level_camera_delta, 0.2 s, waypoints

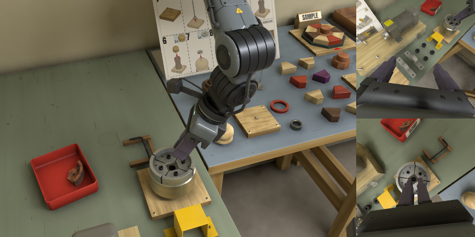R 4 578 552, -46 89 4, 16 4 99, 14. L 161 491 218, -62 72 31, 54 11 83, 94. Base. Camera 705, 0 66 75, 100 0 0

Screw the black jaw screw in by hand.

R496492496487528488500 L500500500
